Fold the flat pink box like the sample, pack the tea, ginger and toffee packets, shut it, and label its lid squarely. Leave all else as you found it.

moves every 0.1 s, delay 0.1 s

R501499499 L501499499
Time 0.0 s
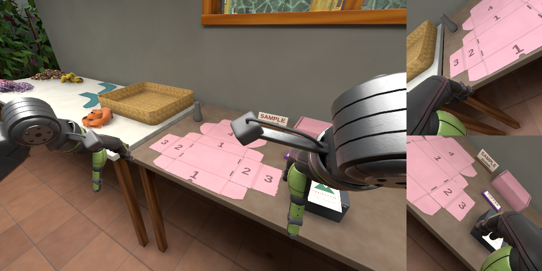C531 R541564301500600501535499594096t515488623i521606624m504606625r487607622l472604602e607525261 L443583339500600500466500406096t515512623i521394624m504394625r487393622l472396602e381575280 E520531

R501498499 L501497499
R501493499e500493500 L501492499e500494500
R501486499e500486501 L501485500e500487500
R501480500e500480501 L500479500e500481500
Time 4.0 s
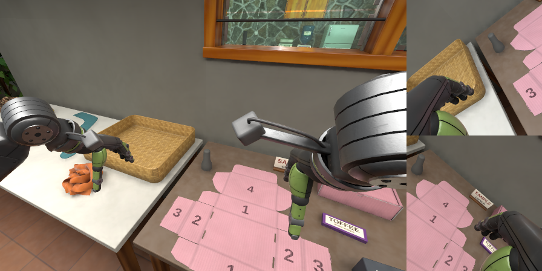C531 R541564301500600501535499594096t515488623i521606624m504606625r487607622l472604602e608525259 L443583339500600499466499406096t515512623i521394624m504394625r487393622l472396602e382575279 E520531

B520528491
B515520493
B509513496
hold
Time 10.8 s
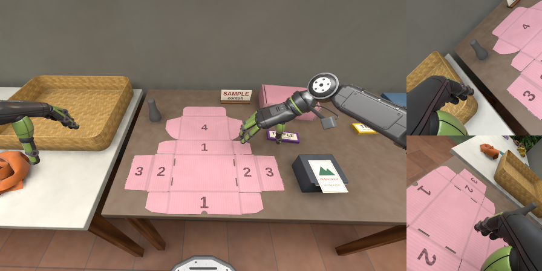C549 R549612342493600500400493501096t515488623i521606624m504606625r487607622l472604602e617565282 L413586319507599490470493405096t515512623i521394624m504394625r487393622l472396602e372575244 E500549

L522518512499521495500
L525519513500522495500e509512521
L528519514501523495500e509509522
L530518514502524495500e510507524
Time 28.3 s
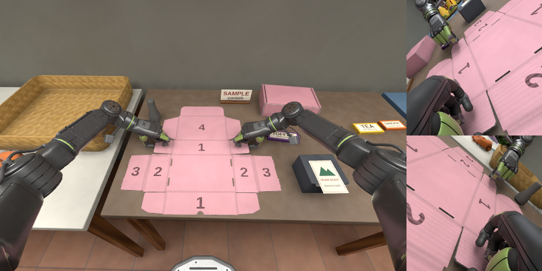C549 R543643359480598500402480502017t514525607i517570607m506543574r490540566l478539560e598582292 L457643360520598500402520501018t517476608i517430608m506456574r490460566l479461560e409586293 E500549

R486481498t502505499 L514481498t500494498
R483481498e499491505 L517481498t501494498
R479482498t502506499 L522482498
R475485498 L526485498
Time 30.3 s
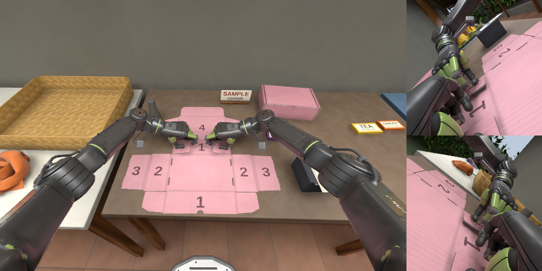C549 R513643361457590501410457502019t517523607i517570607m506543574r490540566l478539560e583591298 L487644362543590500410543501019t518477607i517430608m506456574r490460566l479461560e424594297 E500549

Rt499501500
R498509499
Lt498499500
hold
Rt498501500
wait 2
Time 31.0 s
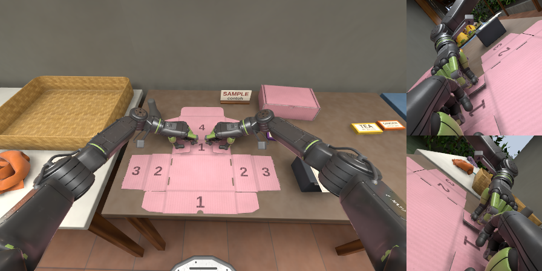C549 R513643361458591501409458502018t518523607i517570607m506543574r490540566l478539560e583590298 L487644362542591500409542501019t518477607i517430608m506456574r490460566l479461560e424594297 E500549

R501500498500499500500 L500500498500500500500t498499499
R504492498500499498500 L497491498500500502500
R508483500500499496500 L492483499500500503500t498499499
R511478498500500494500 L488478498500501506500t499499500
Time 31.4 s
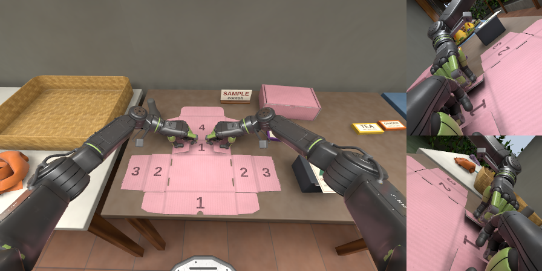C549 R515640359462592501408462501017t516524606i517570607m506543574r490540566l478539560e586588296 L485641360539592499408539501018t516476606i517430608m506456574r490460566l479461560e420592294 E500549

R517479496500500493500 L483479497500501508500
R521483497500500492500t501500500 L479482498501500508500t501500501
R523488499500500492500 L477489499500500507500e486486501
R523490500500500493500t501499500 L477491500500500507500t502501500
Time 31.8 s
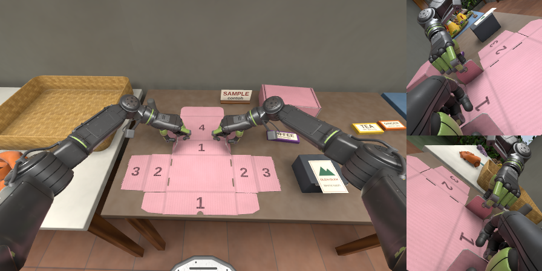C549 R524633360473596501404473502017t516524607i517570607m506543574r490540566l478539560e593581296 L476634360527596500404527501018t516476606i517430608m506456574r490460566l479461560e413586295 E500549

R522485499499500495500e511485500 L478484500500500505500
R520477496500500497500 L480477496500500504500
R517484482500499498500 L482485483
R516497467 L483497467
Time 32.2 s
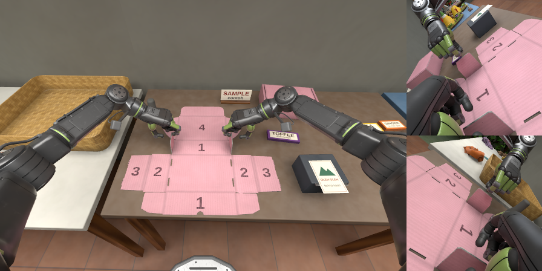C549 R533627356479598501402479501018t517523607i517570607m506543574r490540566l478539560e601576292 L467627357521598500402521501018t517476606i517430608m506456574r490460566l479461560e405582292 E500549

R516503460 L484503459
R515504458e530497473 L484504459500500500500
R513509457 L486510458
R511514456 L489515456e475499469
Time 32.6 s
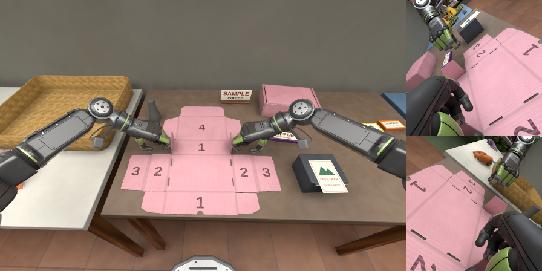C549 R540629339479598501402479501018t517523607i517570607m506543574r490540566l478539560e615575281 L460630340521598500402521501018t517476606i517430608m506456574r490460566l479461560e391583279 E500549

R509517455 L490518455e476497468
R509517454 L489518454
R509517454 L489517454
R510517455 L490516455
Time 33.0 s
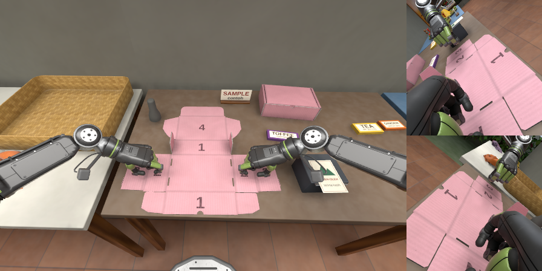C549 R544637319479598501402479501018t517523607i517570607m506543574r490540566l478539560e624575267 L455638320520598500402520501018t517476606i517430608m506456574r490460566l479461560e380582264 E500549

R509517459 L491517460
R507517466 L492518466
R504517480 L495517480
R501516493 L499516494
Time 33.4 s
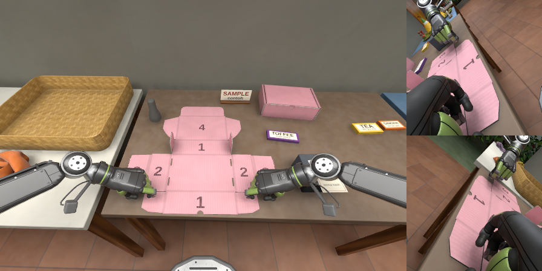C549 R547645306479598501402479501018t517523607i517570607m506543574r490540566l478539560e628575259 L452646307520598500402520501018t517476606i517430608m506456574r490460566l479461560e376580255 E500549

R500510500 L501510500
R500503500
Lt499500501
hold
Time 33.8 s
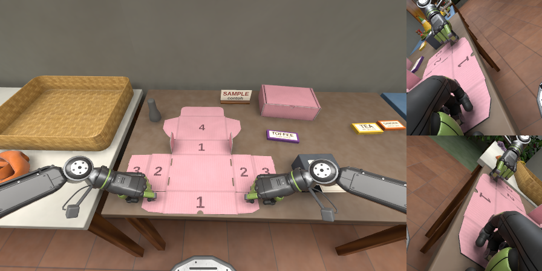C549 R547648306479598501402479501018t517524606i517570607m506543574r490540566l478539560e628576259 L452648307520598500402520501018t517476606i517430608m506456574r490460566l479461560e376581256 E500549

R499502500 L501503500
R493502501 L506503501
R487503502e495503510 L512503502
R487503501t500500501 L513503502t499501501
R490503500 L510503501499500498500
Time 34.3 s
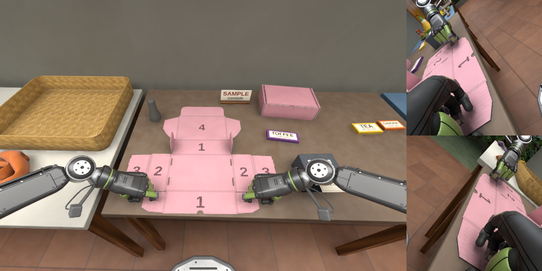C549 R544648307480598501402480501018t517524606i517570607m506543574r490540566l478539560e626576262 L455648308519598500402519501018t517476606i517430608m506456574r490460566l479461560e378582257 E500549

L506503500t499501502
R495502499 L504503499
R496499499t500501501 L503500499
R497495499 L502496499
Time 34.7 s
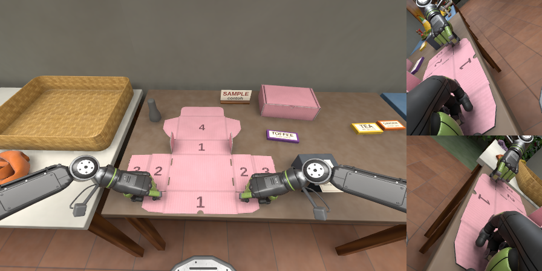C549 R543647307480598501402480501019t517522607i517570607m506543574r490540566l478539560e626576262 L456648308520598500402520501020t517478607i517430608m506456574r490460566l479461560e378582258 E500549

R498491500 L501492500t500498500
R498487500500500500500t501503499 L502488500
R496485499t500503499 L504484499
R493483499t500504499 L507483498t500497499e498492504
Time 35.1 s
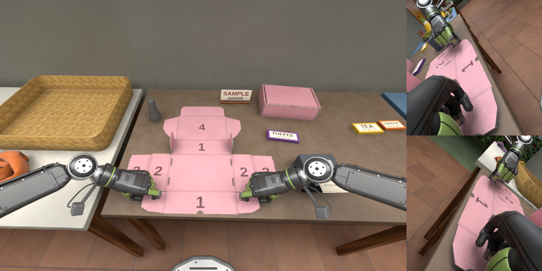C549 R542643306480598500402480501020t517522608i517570607m506543574r490540566l478539560e627574261 L457643307521598499402521501021t516479608i517430608m506456574r490460566l479461560e377581257 E500549

R490481499 L511482499t500496498
R486480500t500505498 L514481499500500500500t500495498
R481482500t500506498 L519481498
R477484500t500506498 L524483499t500494498
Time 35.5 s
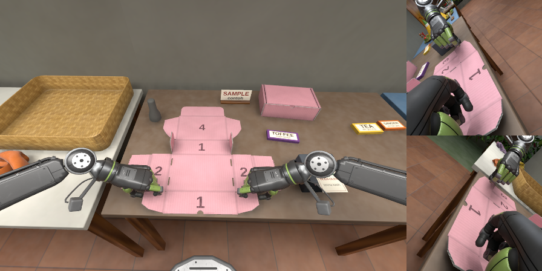C549 R538636306480598501402480501020t517521607i517570607m506543574r490540566l478539560e627573264 L460636308520598500402520501021t516479607i517430608m506456574r490460566l479461560e377578259 E500549

R474489499500500502500t500506499 L527489499500501498500t501494499
R473495500499500504500t500505500 L527495499500501496500
R473503500499500506500t500502502 L526503499499500495500
R475510500500500506500e489513511 L525510499499500494500t501501503
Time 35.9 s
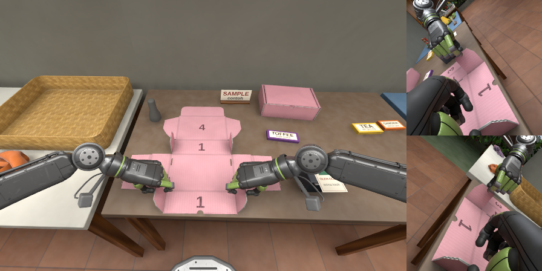C549 R528631307476597500403476502012t517530602i517570607m506543574r490540566l478539560e623576269 L471631308524597500403524501013t516471603i517430608m506456574r490460566l479461560e380582264 E500549

R478514499500500507500t500495505e490514508 L522514498499500493500t501505504
R479510500500500508500t500496502 L521510499500500492500t501503502
R482510499500500507500t501496502 L518510499500500493500t500503502
R486512499501500506500t500497501 L515512498500500493500
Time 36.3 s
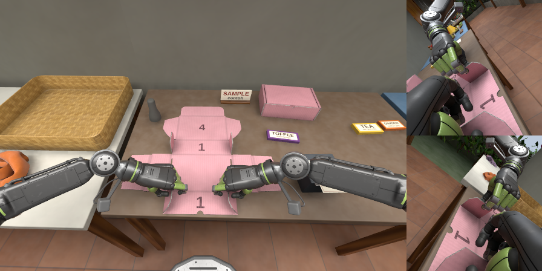C549 R518636306467594500406467501016t517526606i517570607m506543574r490540566l478539560e619582272 L481637307533594499406533501016t517474606i517430608m506456574r490460566l479461560e385589265 E500549

R489514498501500507500 L511514499500499493500t500502501
R492514499500500506500 L508514499501499494500t500502500
R496513499500500505500t500499500 L505513499501500496500
R498511499 L503511499500500497500
